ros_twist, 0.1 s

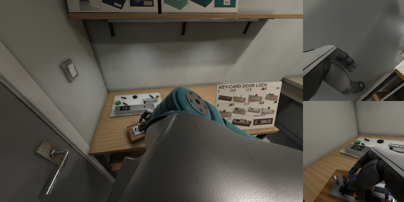R 234 -433 898, 60 49 -64, 63 -77 0, 3, tips 16 33 124, 16 57 125, 7 45 63. L 117 267 790, 34 -92 -18, -94 -35 -1, 38, tips 15 -20 124, 21 -74 125, 4 -74 125. Base. Head -76 40. Camera 81 -82 1397, 19 -74 -65, -97 -25 0

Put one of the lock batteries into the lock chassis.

right_twist: {linear: {x: 0.000, y: 0.000, z: 0.000}, angular: {x: 0.00, y: 0.00, z: 0.00}}
right_gripper: {position: 0.000}
right_thumb: {thumb_x: 0.000, thumb_y: 0.000, thumb_z: 0.000}
right_index: {index_x: 0.000, index_y: 0.000, index_z: 0.000}
right_middle: {middle_x: 0.000, middle_y: -0.010, middle_z: 0.010}
left_twist: {linear: {x: 0.000, y: 0.000, z: 0.000}, angular: {x: 0.00, y: 0.00, z: 0.00}}
left_gripper: {position: 0.039}
left_thumb: {thumb_x: 0.000, thumb_y: 0.000, thumb_z: 0.000}
left_index: {index_x: 0.000, index_y: 0.000, index_z: 0.000}
left_middle: {middle_x: 0.000, middle_y: 0.000, middle_z: 0.000}
cmd_vel: {linear: {x: 0.000, y: 0.000}, angular: {z: 0.00}}
head: {pan: 0.00, tilt: 0.00}
